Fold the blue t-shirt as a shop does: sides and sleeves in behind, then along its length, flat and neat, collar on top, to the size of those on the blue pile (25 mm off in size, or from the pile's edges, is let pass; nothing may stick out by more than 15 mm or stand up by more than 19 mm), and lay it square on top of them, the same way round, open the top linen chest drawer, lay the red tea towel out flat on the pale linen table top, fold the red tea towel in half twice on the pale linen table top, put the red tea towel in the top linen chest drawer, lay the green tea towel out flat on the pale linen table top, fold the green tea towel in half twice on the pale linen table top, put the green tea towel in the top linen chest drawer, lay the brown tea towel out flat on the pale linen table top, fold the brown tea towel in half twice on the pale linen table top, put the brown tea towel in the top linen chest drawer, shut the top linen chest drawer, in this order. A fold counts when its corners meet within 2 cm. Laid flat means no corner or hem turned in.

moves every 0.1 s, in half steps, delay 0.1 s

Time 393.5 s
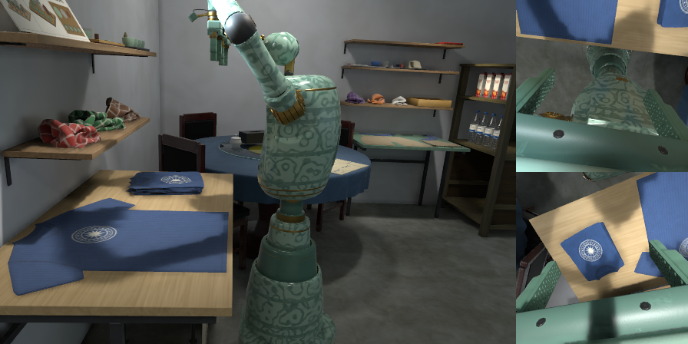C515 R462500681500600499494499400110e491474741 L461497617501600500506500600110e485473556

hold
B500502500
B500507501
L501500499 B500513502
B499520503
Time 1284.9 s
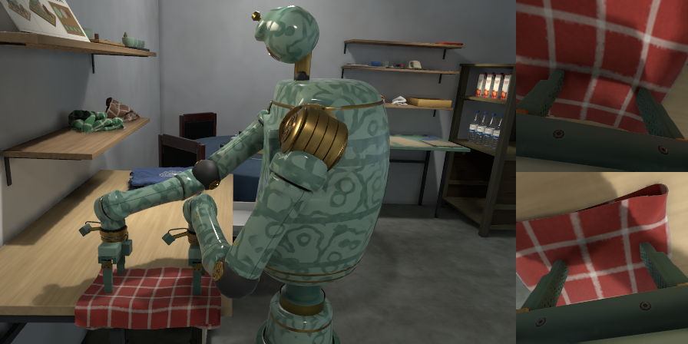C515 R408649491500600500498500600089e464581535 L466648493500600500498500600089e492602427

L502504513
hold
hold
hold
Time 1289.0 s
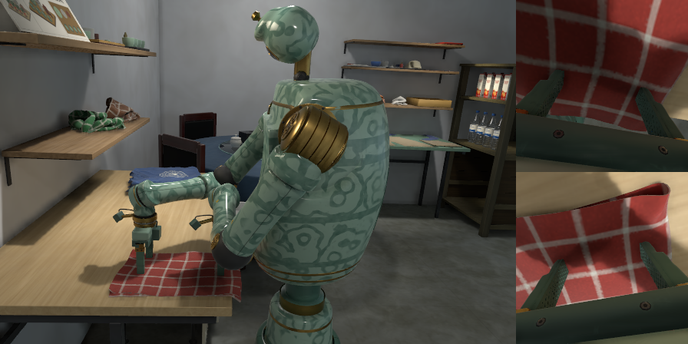C515 R422649516500600501498499600090e476592563 L479648517500600500498500600089e489597446

R503486500 L501488499
R503470500 L501472499
R500460500 L501464499
R500460500500502500497 L501464499500502500497
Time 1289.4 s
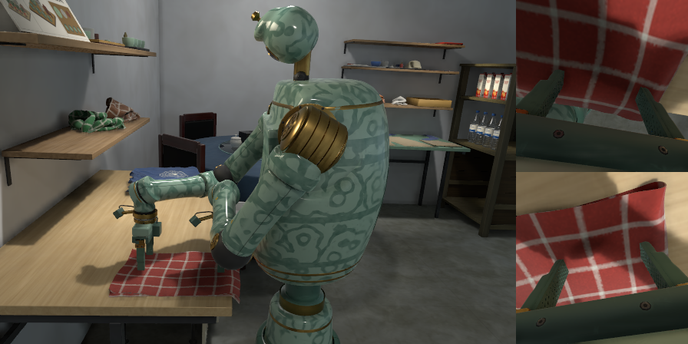C515 R422644516499600500498500600090e476591564 L480644517500600500498500600089e489597446

R501462501499514501500 L500464497499514501500
R501466501497528503496 L497466494496528504496
R500468503496534504500 L494466492494534506500
R499468504496534504496e504502507 L491466486497534506496
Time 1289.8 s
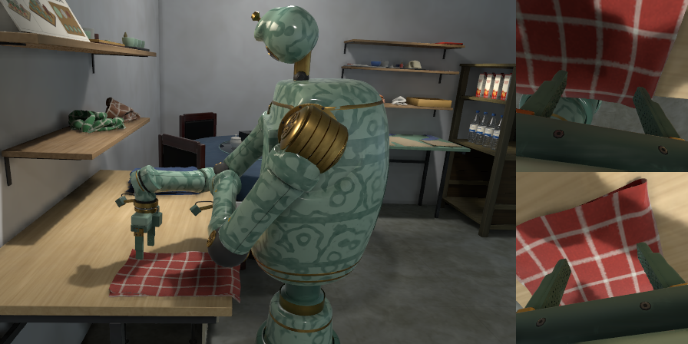C515 R422636516497600499514502599083e475590567 L479636516497600499514502599082e486595446

R502466507496536504500 L488468481497536506500
R502468507497536503496 L487468473496536504496e460478478
R500468508497536503500 L484468471496536504500e446468473
R500468511496534504497 L478470465494534506497e444464469
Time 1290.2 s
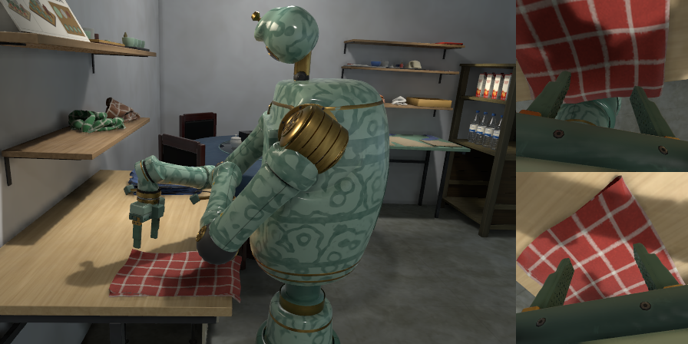C515 R422629518493600498540505592075e476590569 L476629511493600498540504592074e478591442

R502470513497534506500 L478472460496534504500e454468464
R502472516497536506496 L478470457496534504496e458468460
R502472516496536504500 L473470453496536504500e459466456
R503472517497534503496 L470472450496536504496e456460450
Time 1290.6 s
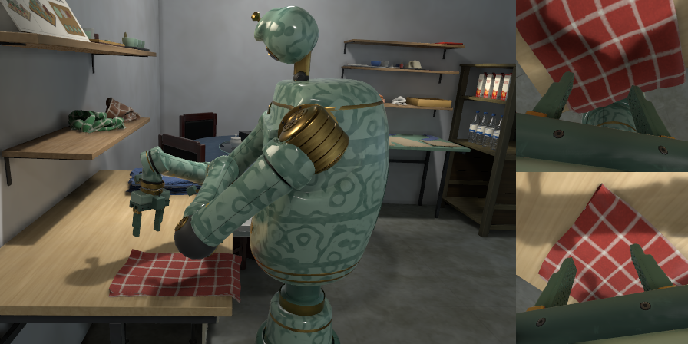C515 R422623521488599498562510578068e477589573 L471623502488599498562509578067e469584433

R502472518497534503500 L469474446496534504500e467464444
R502474518496534504496 L469474443494534506496e483478442
R503476520496534504500 L466474440494534506500
R505480521499532504500 L467478441496532504500
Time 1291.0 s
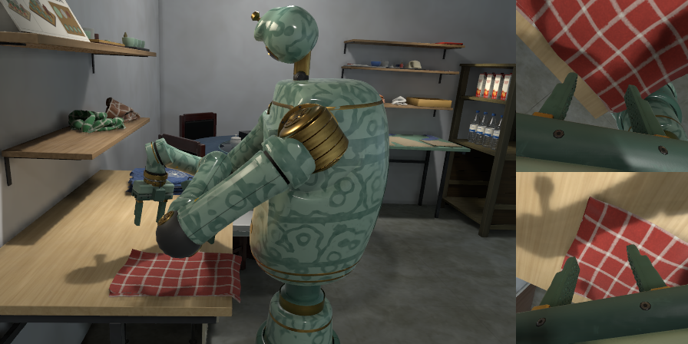C515 R422618525484599498579514560060e477587577 L464618490484599499579514560059e465579421

R502486516500522503500 L478488462497520503500
L493496485
hold
L501500501500500500500
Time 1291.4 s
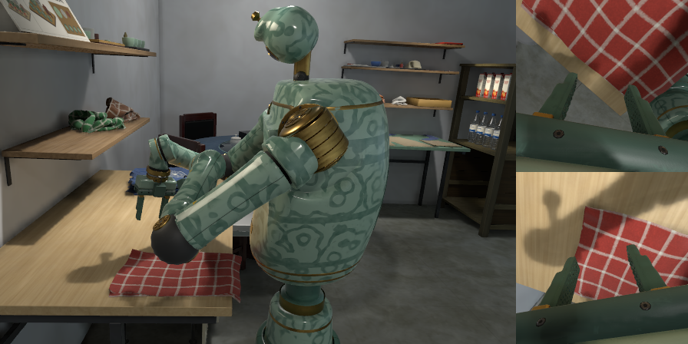C515 R423616527482598500584515552060e477586578 L461616485482598500584515552059e465578415

hold
hold
hold
B495498500
B485494500
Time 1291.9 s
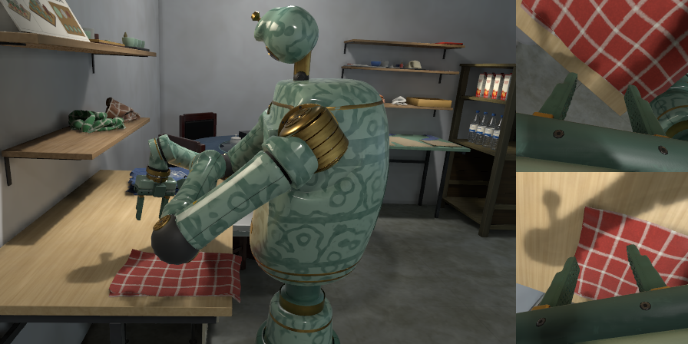C515 R423616527483598500584515552060e477586579 L461616485483598500584515552059e466578415

B475490499
R507496501499500501500 B466486499
B458482499
B452480499
